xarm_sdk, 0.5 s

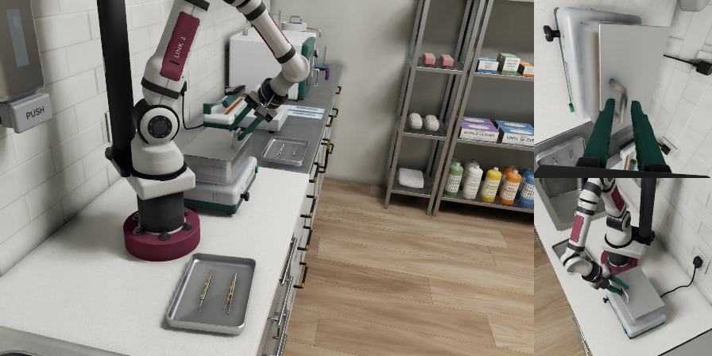R 246 99 195, -25 59 -76, -56 56 62, 22. Camera -272 -819 587, 50 74 -44, 84 -54 5
arm.set_servo_cartesian([246.4, 99.0, 195.0, 141.1, 11.0, -143.6])
arm.set_gripper_position(237)

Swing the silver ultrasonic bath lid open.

arm.set_servo_cartesian([244.6, 103.4, 190.7, 141.1, 11.1, -143.8])
arm.set_gripper_position(4)
